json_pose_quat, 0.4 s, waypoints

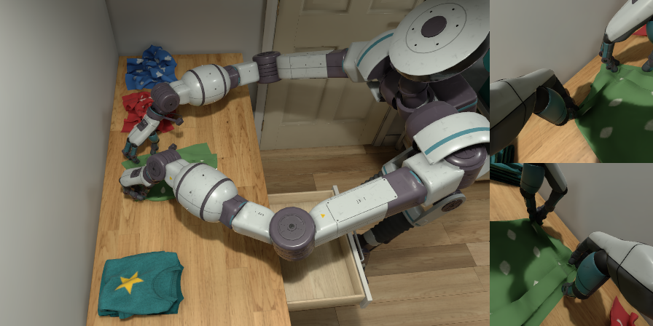R 922 -276 823, 6 3 -100, 90 42 6, 50, tips 22 23 153, 29 93 155, 6 93 155. L 944 -86 843, 0 -1 -100, -95 31 0, 0, tips 21 -48 153, 30 -63 155, 7 -53 150. Base. Camera 801 720 2019, -17 -59 -79, -98 20 5
{"right": {"position": [0.922, -0.276, 0.823], "rotation": [0.015, 0.536, 0.843, 0.028], "gripper": 0.050, "thumb": [0.022, 0.023, 0.153], "index": [0.029, 0.093, 0.155], "middle": [0.006, 0.093, 0.155]}, "left": {"position": [0.944, -0.086, 0.843], "rotation": [0.001, 0.586, -0.811, 0.003], "gripper": 0.000, "thumb": [0.021, -0.048, 0.153], "index": [0.030, -0.063, 0.155], "middle": [0.007, -0.053, 0.150]}, "base": [0.000, 0.000, 0.000]}

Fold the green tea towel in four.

{"right": {"position": [0.922, -0.276, 0.819], "rotation": [0.016, 0.536, 0.844, 0.025], "thumb": [0.021, 0.022, 0.153], "index": [0.030, 0.093, 0.155], "middle": [0.006, 0.094, 0.155]}, "left": {"position": [0.944, -0.086, 0.842], "rotation": [0.001, 0.586, -0.810, 0.003], "thumb": [0.026, -0.084, 0.137], "index": [0.028, -0.038, 0.143], "middle": [0.007, -0.050, 0.148]}}
